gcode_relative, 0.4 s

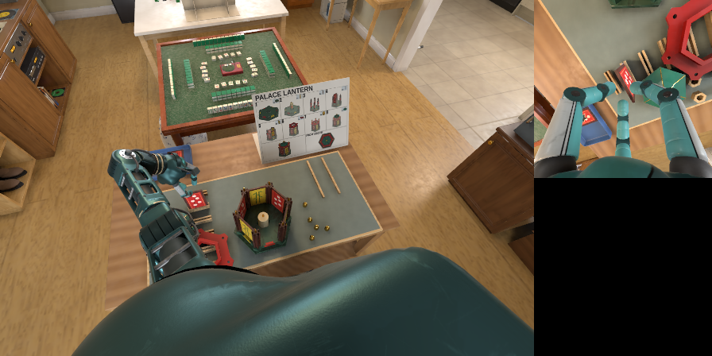R 591 -86 174, -8 -20 -98, -16 97 -18, 26, tips 0 -22 153, 18 10 153, -18 10 153. Base. Head -37 57. Camera 86 -42 893, 43 -33 -84, -60 -80 0

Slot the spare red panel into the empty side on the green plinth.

G91 G1 X0.5 Y0.1 Z-4.0 A0.5 B-0.1 C0.0 S25.4
